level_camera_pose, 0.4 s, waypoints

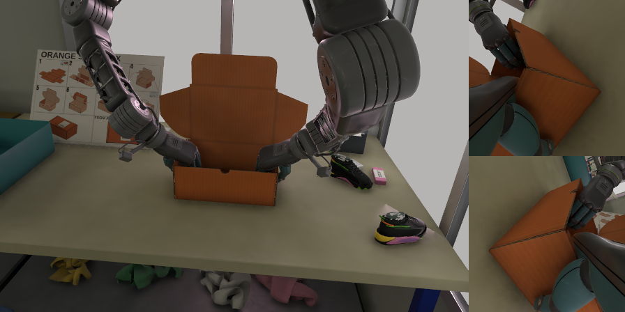R 112 464 840, 4 85 52, -100 -1 8, 5, tips 15 30 125, 20 49 124, 4 51 124, -12 52 121. L -117 471 860, 2 87 49, -100 -2 9, 6, tips 9 -34 123, 20 -55 124, 4 -56 124, -12 -57 121. Base. Camera 495, 2 43 90, 100 -4 0
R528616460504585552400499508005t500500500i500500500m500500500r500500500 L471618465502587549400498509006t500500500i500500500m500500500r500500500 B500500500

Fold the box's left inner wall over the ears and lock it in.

R528616460504585552400499508000t501512497i500490496m500500499 L470621466502584554400497509009t500502500i500498500m500497500r500498500
